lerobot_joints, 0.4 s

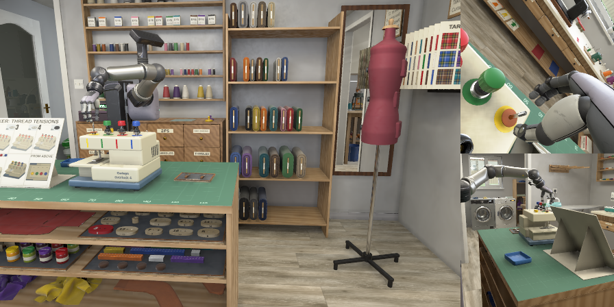R joints 123 36 -105 92 90 -55 -46, 74 -685 269, 0 0 -100, -7 -100 0, 38, tips 12 14 105, 20 64 105, 6 64 105, -8 34 55. Torso joints 792. Base. Camera 722 -1871 388, -7 98 -21, 100 8 0
{"j1.pos": 123.3, "j2.pos": 36.4, "j3.pos": -105.5, "j4.pos": 92.3, "j5.pos": 89.7, "j6.pos": -55.5, "j7.pos": -46.0, "grip.pos": 47, "thumb_x.pos": 12.5, "thumb_y.pos": 13.9, "thumb_z.pos": 104.8, "index_x.pos": 20.1, "index_y.pos": 64.4, "index_z.pos": 105.5, "middle_x.pos": 5.7, "middle_y.pos": 64.1, "middle_z.pos": 105.0, "ring_x.pos": -8.5, "ring_y.pos": 34.0, "ring_z.pos": 55.4, "t1.pos": 791.8, "forward.pos": 0.0, "left.pos": 0.0, "turn_left.pos": 0.0}

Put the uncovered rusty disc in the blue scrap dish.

{"j1.pos": 121.0, "j2.pos": 38.2, "j3.pos": -98.6, "j4.pos": 94.5, "j5.pos": 95.3, "j6.pos": -50.2, "j7.pos": -50.9, "grip.pos": 47, "thumb_x.pos": 12.6, "thumb_y.pos": 13.7, "thumb_z.pos": 104.5, "index_x.pos": 20.1, "index_y.pos": 64.9, "index_z.pos": 104.7, "middle_x.pos": 5.6, "middle_y.pos": 63.5, "middle_z.pos": 104.9, "ring_x.pos": -8.5, "ring_y.pos": 34.0, "ring_z.pos": 55.5, "t1.pos": 792.2, "forward.pos": -0.1, "left.pos": 0.0, "turn_left.pos": 0.0}
